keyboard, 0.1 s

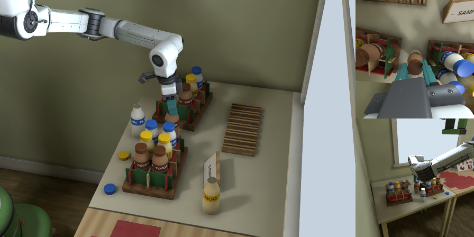R -22 1074 1397, 13 99 0, 4 0 -100, 38. Base. Camera 2029, 0 63 78, 100 0 0

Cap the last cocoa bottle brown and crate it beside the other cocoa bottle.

> a2 r20 w6 x10
